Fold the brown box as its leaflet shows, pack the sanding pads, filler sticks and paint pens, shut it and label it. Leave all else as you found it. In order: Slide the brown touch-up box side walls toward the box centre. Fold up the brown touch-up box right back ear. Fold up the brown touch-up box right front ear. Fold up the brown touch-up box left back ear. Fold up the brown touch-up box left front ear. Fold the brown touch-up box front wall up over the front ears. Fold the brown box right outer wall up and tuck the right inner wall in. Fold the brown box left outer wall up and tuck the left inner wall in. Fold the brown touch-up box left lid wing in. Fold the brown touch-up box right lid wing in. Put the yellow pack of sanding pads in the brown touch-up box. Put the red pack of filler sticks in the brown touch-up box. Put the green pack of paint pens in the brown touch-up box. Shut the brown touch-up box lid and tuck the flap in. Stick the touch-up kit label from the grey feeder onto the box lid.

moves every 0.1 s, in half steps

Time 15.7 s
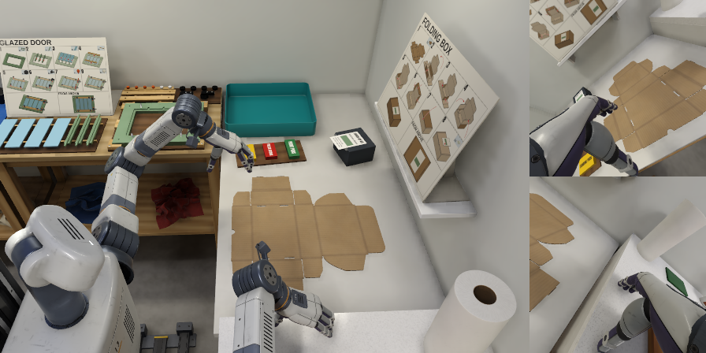C544 R523733369500600500600500503096t515488623i521606624m504606625r487607622l472604602e491683284 L477715482500600500400500497096t515512623i521394624m504394625r487393622l472396602e395724494

hold
R500498500 L500498500
R500492500e500492500 L500492500e500492500
R500482500e500482500 L500482500e500482500
R500472500e500472500 L500472500e500472500
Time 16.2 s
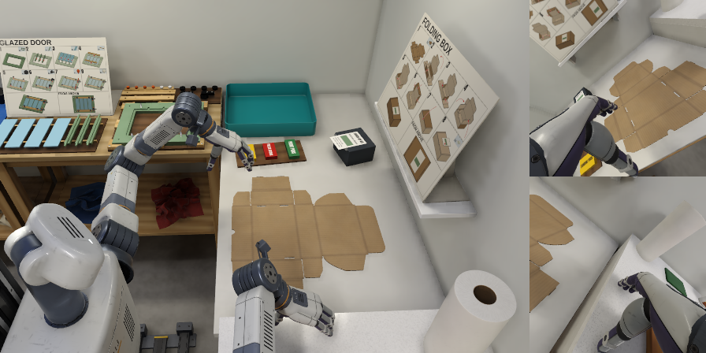C544 R523732369500600500600500503096t515488623i521606624m504606625r487607622l472604602e491681284 L477714482500600500400500497096t515512623i521394624m504394625r487393622l472396602e396722494

R500466500e500464500 L500466500e500464500
R500458500e500458500 L500458500e500458500
R500450500e500454500 L500452500e503454500
R500444500e497452500 L500444500e506450502
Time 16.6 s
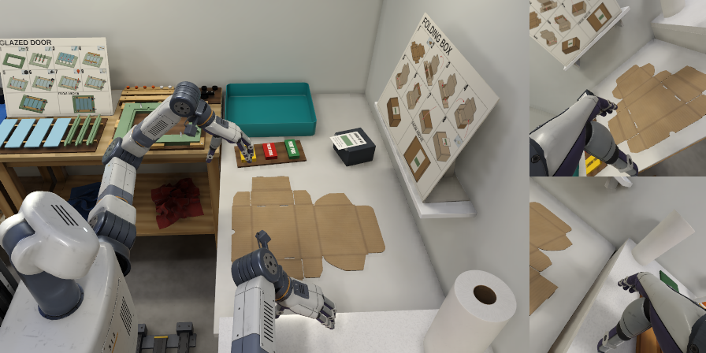C544 R523723369500600500600500503096t515488623i521606624m504606625r487607622l472604602e491673284 L477705482500600500400500497096t515512623i521394624m504394625r487393622l472396602e396714494

R500452500e497456500 L500452500e504456501
R500462500e500462500 L500462500e500462500
R500464500e502462501 L500464500e498462499
R500460500e500458500 L500460500e498458499
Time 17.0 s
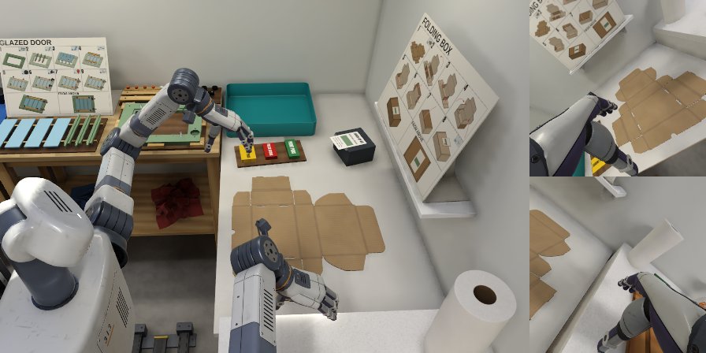C544 R523713369500600500600500503096t515488623i521606624m504606625r487607622l472604602e491664284 L477695482500600500400500497096t515512623i521394624m504394625r487393622l472396602e396705494

R500456500e500458500 L500456500e500458500
R500458500e500458500 L500458500e500458500
R500458500e500458500 L500458500e500458500
R500460500e500458500 L500460500e500458500
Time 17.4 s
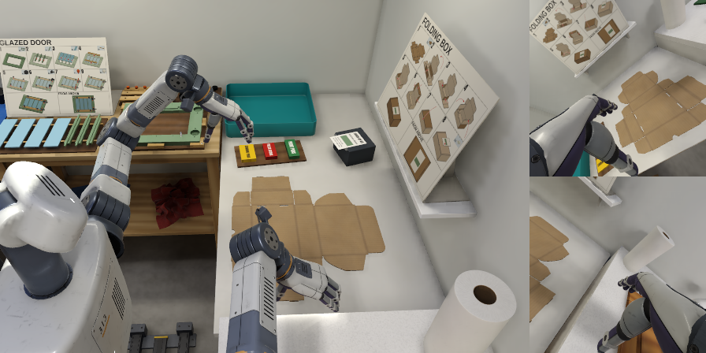C544 R523704369500600500600500503096t515488623i521606624m504606625r487607622l472604602e491655284 L477686482500600500400500497096t515512623i521394624m504394625r487393622l472396602e396696494

R500460500e500458500 L500460500e500460500
R500462500e500460500 L500462500e498460499
R500456500e500458500 L500456500e500458500
R500458500e500458500 L500458500e500458500
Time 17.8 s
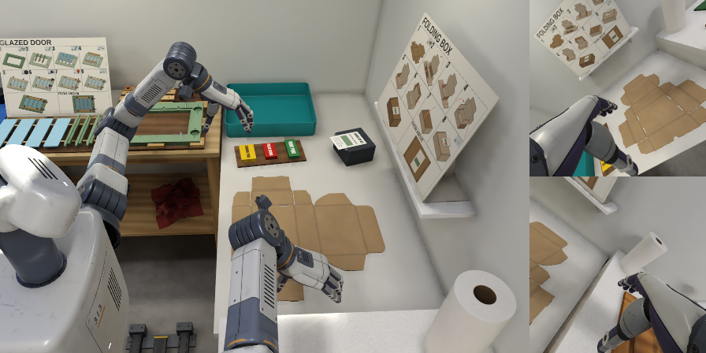C544 R523696369500600500600500503096t515488623i521606624m504606625r487607622l472604602e491647284 L477678482500600500400500497096t515512623i521394624m504394625r487393622l472396602e396687494

R500460500e500458500 L500460500e500460500
R500458500e500458500 L500458500e500458500
R500458500e500458500 L500458500e500458500
R500456500e500458500 L500458500e500458500
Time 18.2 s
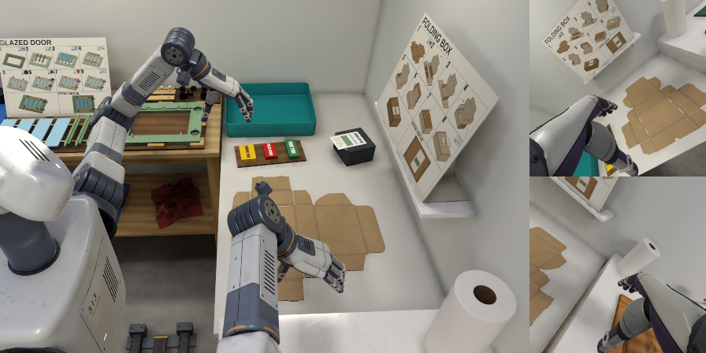C544 R523687369500600500600500503096t515488623i521606624m504606625r487607622l472604602e490638284 L477669482500600500400500497096t515512623i521394624m504394625r487393622l472396602e397678494

R500462500e500460500 L500462500e498460499
R500460500e500460500 L500460500e498458499
R500460500e500460500 L500460500e500460500
R500460500e500460500 L500460500e500460500
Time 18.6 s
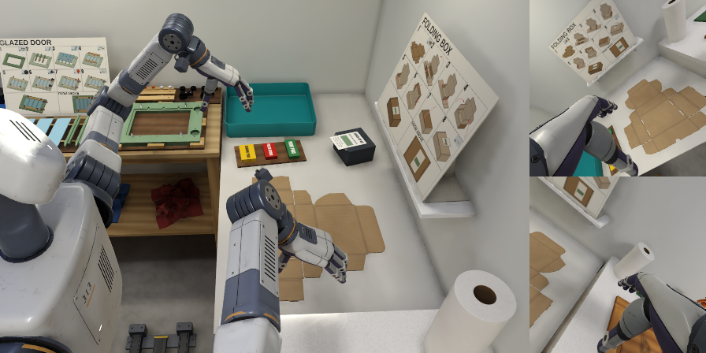C544 R523680369500600500600500503096t515488623i521606624m504606625r487607622l472604602e491629284 L477662482500600500400500497096t515512623i521394624m504394625r487393622l472396602e396670494

R500460500e500460500 L500460500e500460500
R500460500e500460500 L500460500e500460500
R500460500e500460500 L500460500e500460500
R500460500e500460500 L500460500e500460500
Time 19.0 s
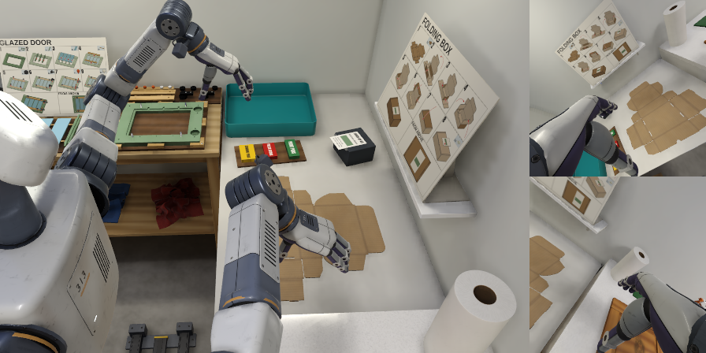C544 R523670369500600500600500503096t515488623i521606624m504606625r487607622l472604602e490621284 L477652482500600500400500497096t515512623i521394624m504394625r487393622l472396602e396661494

R500462500e500462500 L500462500e500462500
R500466500e502464501 L500466500e498464499
R500474500e503468500 L500474500e492468497
R500484500e503478500 L500484500e494478498
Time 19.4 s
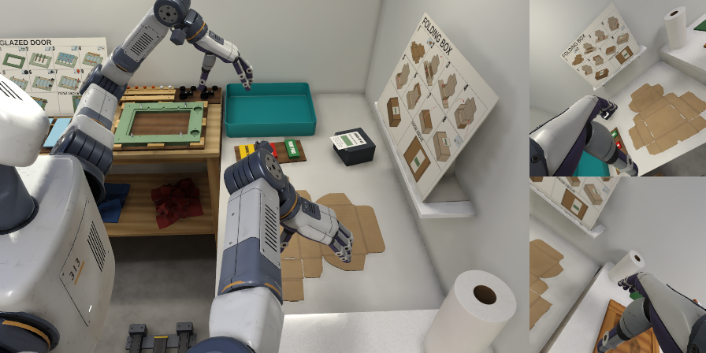C544 R523663369500600500600500503096t515488623i521606624m504606625r487607622l472604602e491613284 L477645481500600500400500497096t515512623i521394624m504394625r487393622l472396602e396654494

R500494500
L500498500
hold
hold
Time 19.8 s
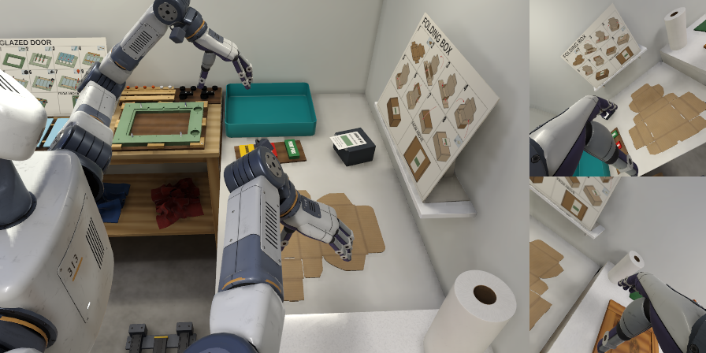C544 R523662369500600500600500503096t515488623i521606624m504606625r487607622l472604602e491612284 L477644482500600500400500497096t515512623i521394624m504394625r487393622l472396602e395653494

hold
hold
B500505501
B500516503
B500528505
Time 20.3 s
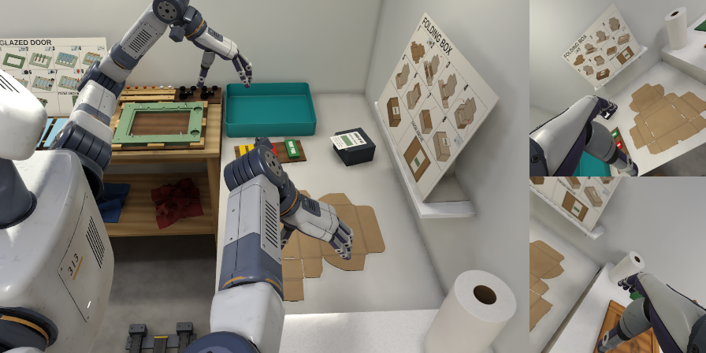C544 R523662371500600501600500504096t515488623i521606624m504606625r487607622l472604602e491612287 L476644483500600501400500496096t515512623i521394624m504394625r487393622l472396602e395653496

B500540507
B501550510
B501558511
B501563512
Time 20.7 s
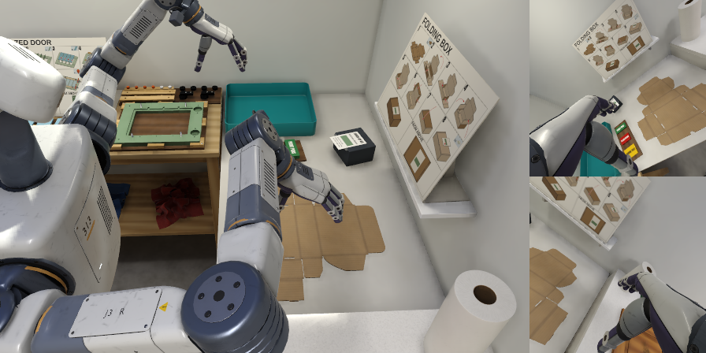C544 R522662391500600500600500506096t515488623i521606624m504606625r487607622l472604602e492612309 L473644502500600500400500494096t515512623i521394624m504394625r487393622l472396602e391653516

B502567512
B503567513
B503567513
B503562512
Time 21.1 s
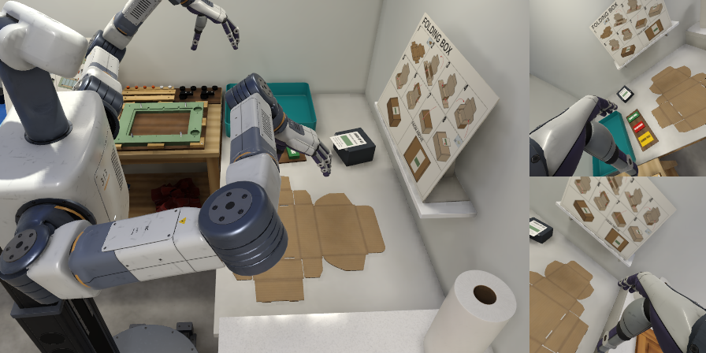C544 R520662428500600500599500510096t515488623i521606624m504606625r487607622l472604602e494612342 L467644537500600500401500490096t515512623i521394624m504394625r487393622l472396602e384653544

B504555510
B504548509
B503538507
B502526505
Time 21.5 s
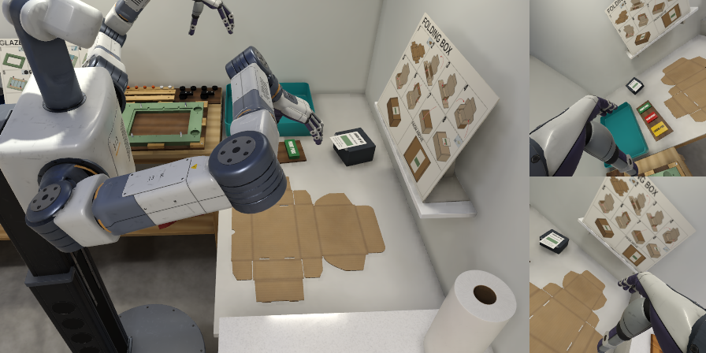C544 R518662453500600500599500513096t515488623i521606624m504606625r487607622l472604602e495612365 L462645561500600500401500487096t515512623i521394624m504394625r487393622l472396602e380653565

B502514503
hold
hold
hold
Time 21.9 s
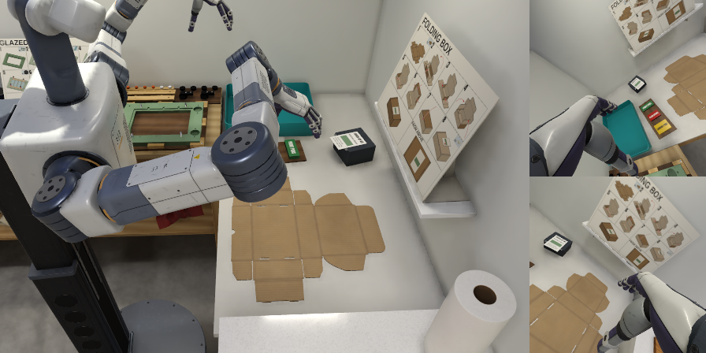C544 R518662457500600500599500513096t515488623i521606624m504606625r487607622l472604602e495612369 L462644564500600500401500487096t515512623i521394624m504394625r487393622l472396602e379653568

hold
hold
hold
hold
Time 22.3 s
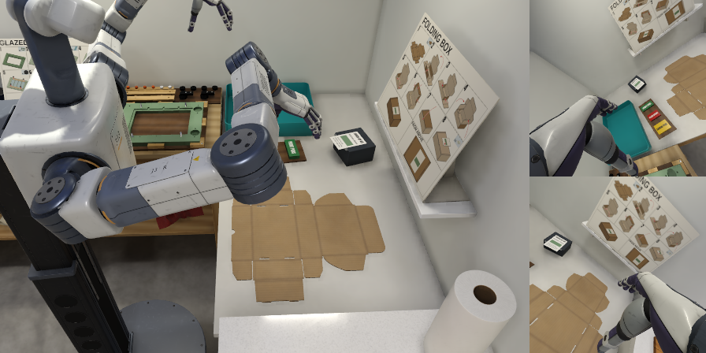C544 R518662457500600500599500513096t515488623i521606624m504606625r487607622l472604602e495612369 L461644564500600500401500487096t515512623i521394624m504394625r487393622l472396602e379653568

hold
hold
hold
hold
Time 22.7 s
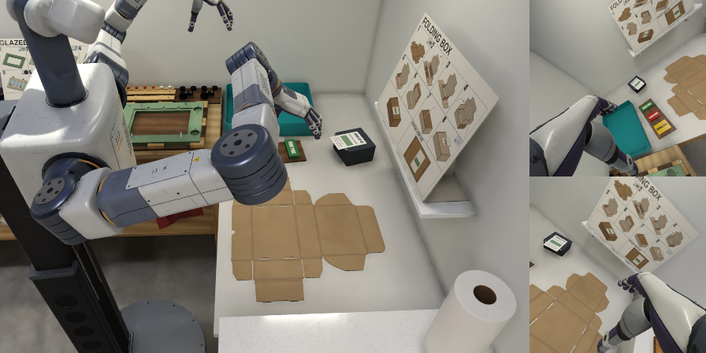C544 R518662456500600500599500513096t515488623i521606624m504606625r487607622l472604602e495612369 L462644564500600500401500487096t515512623i521394624m504394625r487393622l472396602e379653568

R498502503502500501500
R492508507505500506500
R486516512510502513500e502506497
R477522518516504519500e502506497
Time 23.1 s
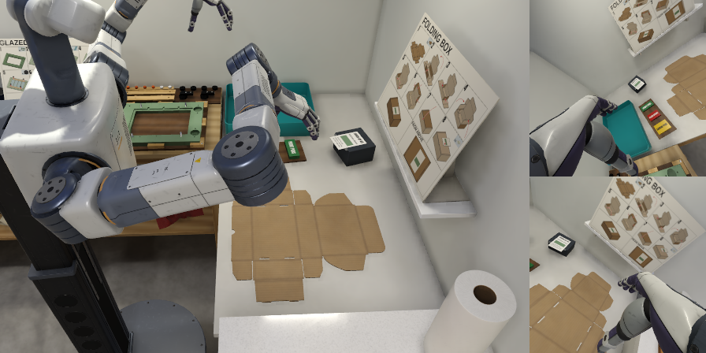C544 R516664458495600504599504513096t515488623i521606624m504606625r487607622l472604602e495613369 L462644564500600500401500487096t515512623i521394624m504394625r487393622l472396602e379653568

R467526525521506525500e505514494
R458530534528508533500e506520492
R449530539535512541500e506520489
R441528543538516550500e507524488
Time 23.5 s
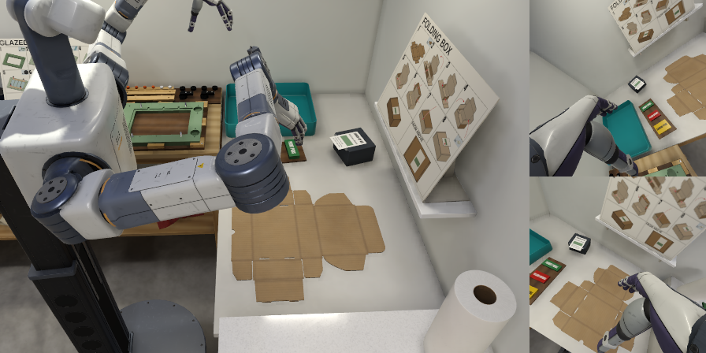C544 R507670466474594524597524510096t515488623i521606624m504606625r487607622l472604602e496616368 L462644564500600500401500487096t515512623i521394624m504394625r487393622l472396602e379653568

R434522546540520557500e508530489
R432512549542526564500e508534486
R430500551543534574500e508536486
R435488551544540582500e507540483
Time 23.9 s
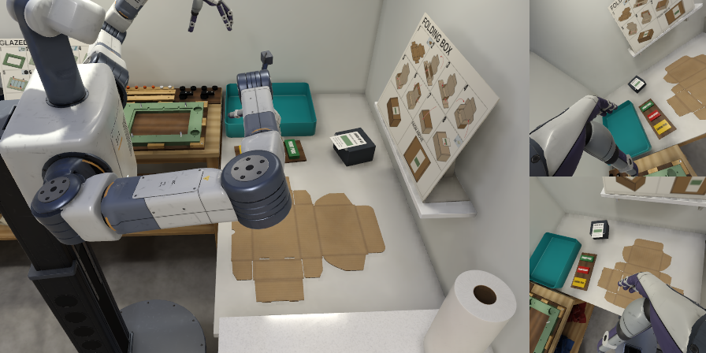C544 R492671477445562556578563506096t515488623i521606624m504606625r487607622l472604602e498623365 L462644564500600500401500487096t515512623i521394624m504394625r487393622l472396602e379653568

R446474550543544589500e507544480
R462462549541550600500e506546482
R484454543538556607500e504546481
R507454535534560612500e503548480
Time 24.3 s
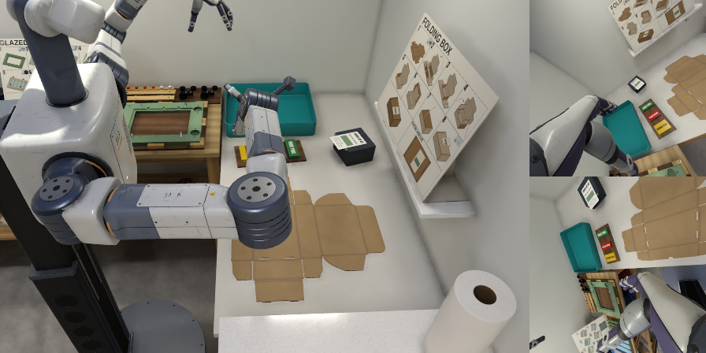C544 R483662488449502586523597512096t515488623i521606624m504606625r487607622l472604602e499632362 L462644564500600500401500487096t515512623i521394624m504394625r487393622l472396602e379653568

R531458525532564618500e501552478
R558470513527566622500e499552474
R582488501525568628500
R595512486522570628500
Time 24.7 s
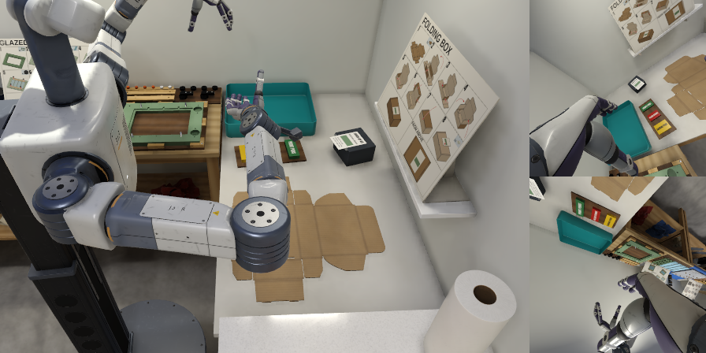C544 R496653492513463592452579538096t515488623i521606624m504606625r487607622l472604602e499642357 L462644564500600500401500487096t515512623i521394624m504394625r487393622l472396602e379653568

R606540471519572629500
R605568456518572627500
R604600437518576627500
R595622421518580627500e486556475
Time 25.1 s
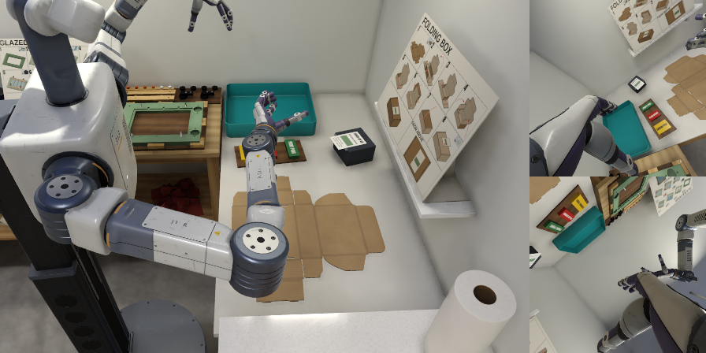C544 R521668482578499562438513578096t515488623i521606624m504606625r487607622l472604602e497653352 L462644564500600500401500487096t515512623i521394624m504394625r487393622l472396602e379653568

R583640405519586626500e485548474
R566646394520588617500e483544473
R545644389520586604500e481542471
R526636390518586593500e480542473
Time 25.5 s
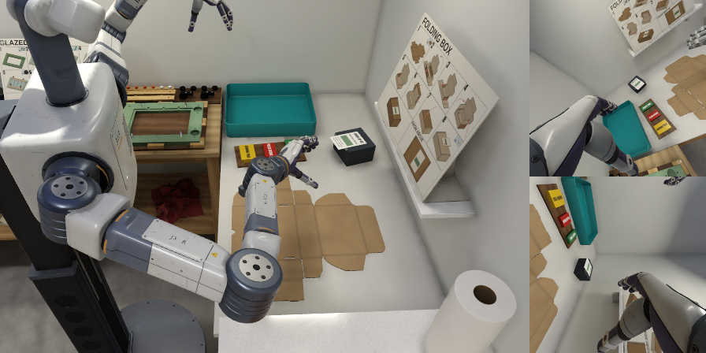C544 R535700459575564516504471596096t515488623i521606624m504606625r487607622l472604602e494662346 L462644564500600500401500487096t515512623i521394624m504394625r487393622l472396602e379653568

R510626393518584583500e481536476
R496612398514582572500e481532479
R487600403511576563500e481528479
R478588412508572553500e483524483
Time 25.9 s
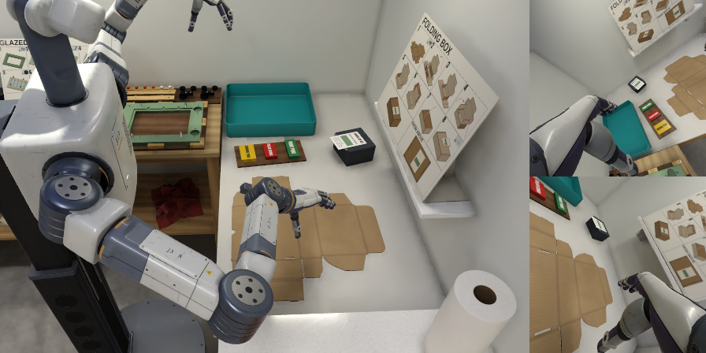C544 R533726436531595493570482569096t515488623i521606624m504606625r487607622l472604602e489670341 L462644564500600500401500487096t515512623i521394624m504394625r487393622l472396602e379653568

R474576421505566544500e485520484
R472564430503560537500e487518488
R474554438500552530500e487516488
R475542449499544524500e490512490
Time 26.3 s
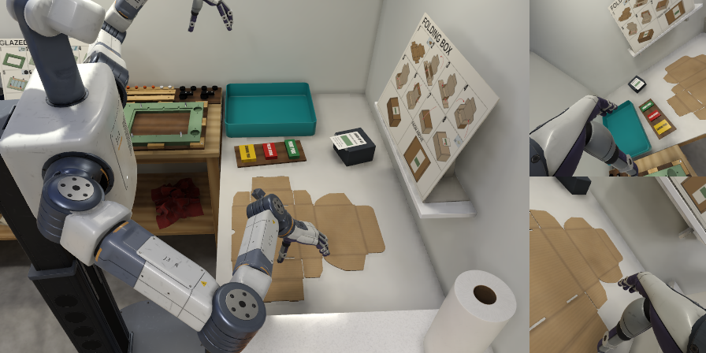C544 R527739422502599489593502536096t515488623i521606624m504606625r487607622l472604602e486674338 L462644564500600500401500487096t515512623i521394624m504394625r487393622l472396602e379653568

R478532459499536519500e492510491
R484522468498526513500e495506494
R488516479498518509500
R493510490
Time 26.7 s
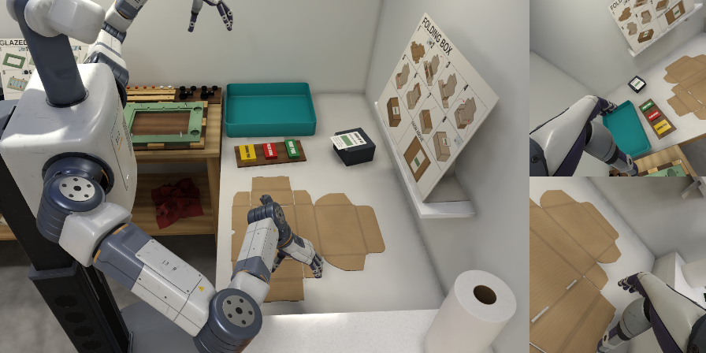C544 R522746414487599490598515511096t515488623i521606624m504606625r487607622l472604602e485675336 L462644564500600500401500487096t515512623i521394624m504394625r487393622l472396602e379653568

R498502496499502502500
hold
hold
hold
hold
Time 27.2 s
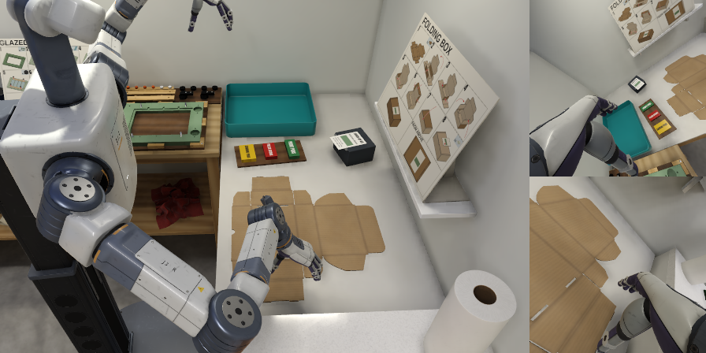C544 R521746413486598489598515510096t515488623i521606624m504606625r487607622l472604602e484675336 L462644564500600500401500487096t515512623i521394624m504394625r487393622l472396602e379653568

Le504508501
Le516514502
hold
Le516516502
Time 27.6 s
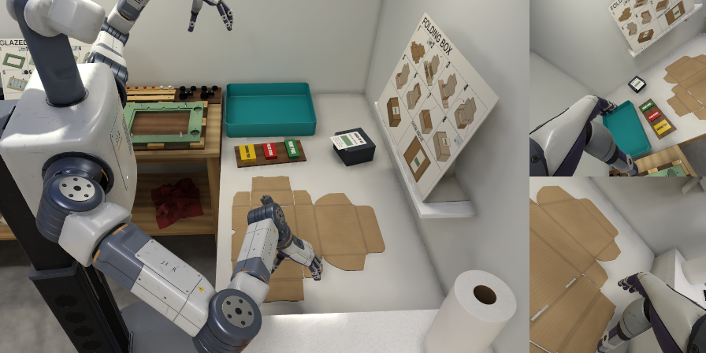C544 R521746413486598489598515510096t515488623i521606624m504606625r487607622l472604602e484675336 L462644564500600500401500487096t515512623i521394624m504394625r487393622l472396602e381655568

Le519518501
Le519516501
Le519514501
Le522516501
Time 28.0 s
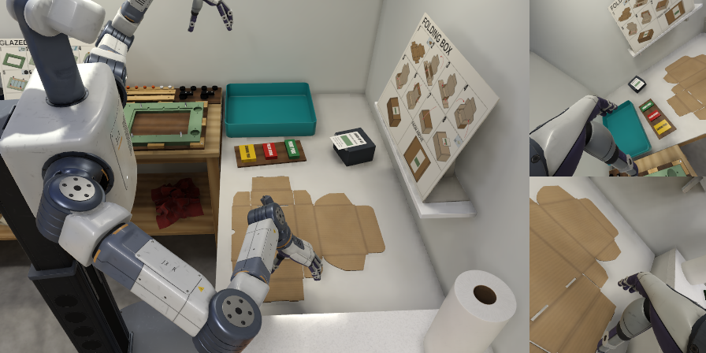C544 R521746413486598489598515510096t515488623i521606624m504606625r487607622l472604602e484675336 L462644564500600500401500487096t515512623i521394624m504394625r487393622l472396602e385658569

Le524516501
Le520516500
Le520516500
Le523516499
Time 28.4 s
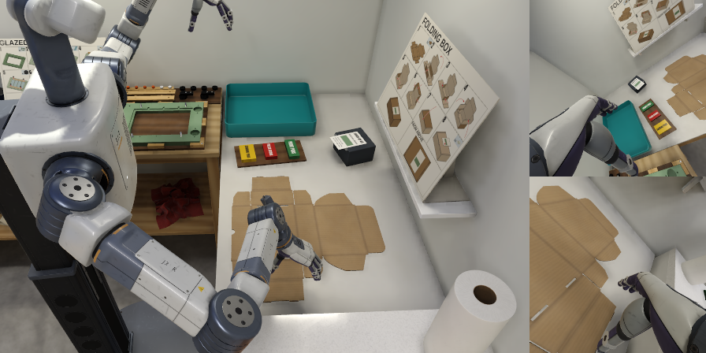C544 R521746413486598489598515510096t515488623i521606624m504606625r487607622l472604602e484675336 L462644564500600500401500487096t515512623i521394624m504394625r487393622l472396602e390662569

R500502500 L506510495500502503500e528520499
R500504500 L531544481504508508500e520520497
R500506500 L556580464506512512500
R502508501 L565600456506512512500
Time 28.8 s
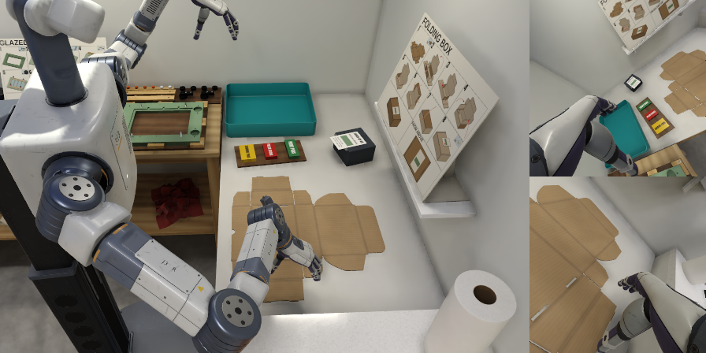C544 R521747413486598489598515510096t515488623i521606624m504606625r487607622l472604602e484676336 L465650561497600502401497490096t515512623i521394624m504394625r487393622l472396602e394665568

R502508501 L562604454504510508500
R500506500 L556604454502508504500
R498506499 L553606455500504503500
R500506500 L550606455502502501500
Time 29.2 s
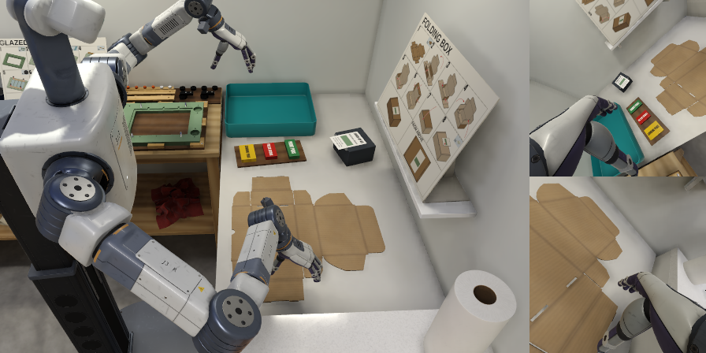C544 R521748413486598489598515510096t515488623i521606624m504606625r487607622l472604602e484676337 L479674551490599505401490497096t515512623i521394624m504394625r487393622l472396602e393667568

R500508500 L552606454502502501500
R500508500 L553606455
R500508500 L553606455500502500500e533510499
R500506500 L552604456500504500500e549558484
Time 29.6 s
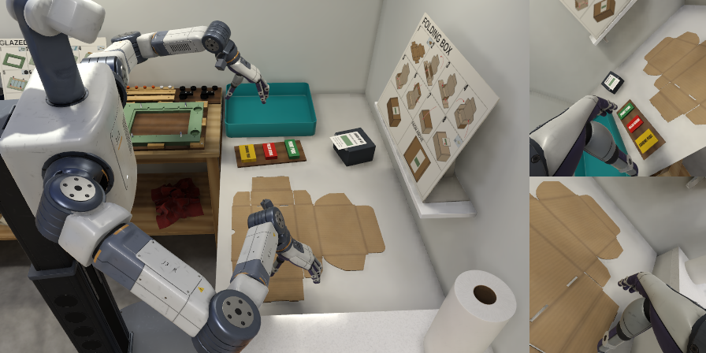C544 R521750413486598489598515510096t515488623i521606624m504606625r487607622l472604602e484677337 L490697542488599506401488498096t515512623i521394624m504394625r487393622l472396602e396666568

R500508500 L553604455500504500500
R500508500 L553606455500502503500
R500508500 L552608454500502503500
R500506500 L552606454502504501500
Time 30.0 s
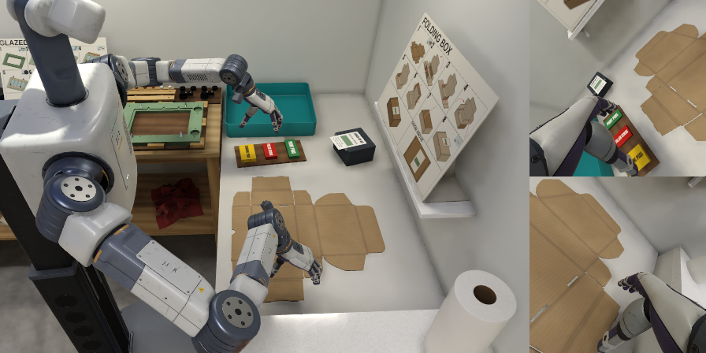C544 R521751413486598489598515510096t515488623i521606624m504606625r487607622l472604602e484678337 L501719532487599507401487501096t515512623i521394624m504394625r487393622l472396602e408684561

R500506500 L550606455502504501500
R500506500 L552604456502502501500
R500508500 L552604456502502501500
R500508500 L553606455502502501500
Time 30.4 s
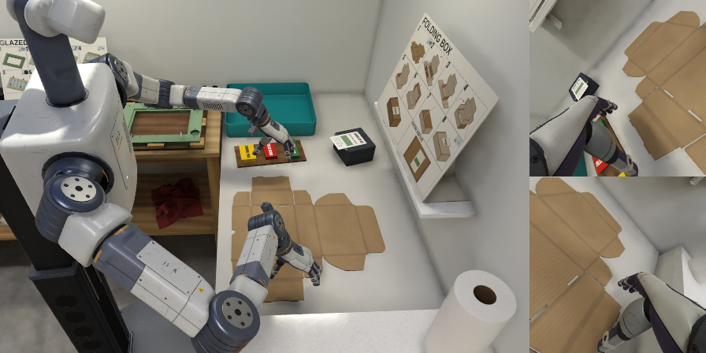C544 R521753413486598489598515510096t515488623i521606624m504606625r487607622l472604602e484679338 L512741523485599508401485503096t515512623i521394624m504394625r487393622l472396602e418697550

R500506500 L545596459502502501500
R500504500 L528558476
hold
L499500502501500498500
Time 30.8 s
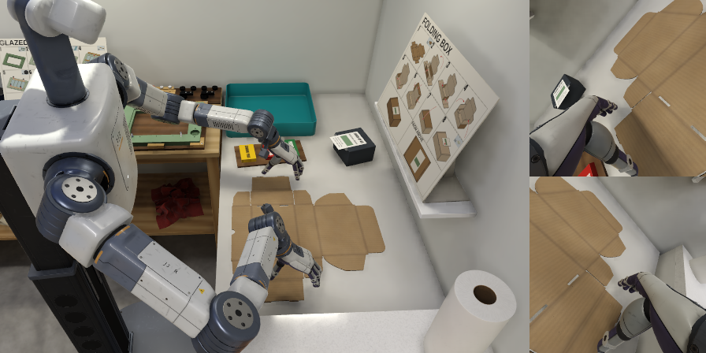C544 R521754413486598489598515510096t515488623i521606624m504606625r487607622l472604602e483679338 L518754517484598509401484504096t515512623i521394624m504394625r487393622l472396602e424703542

hold
hold
R501520498 L500520500
R500538497 L498538499
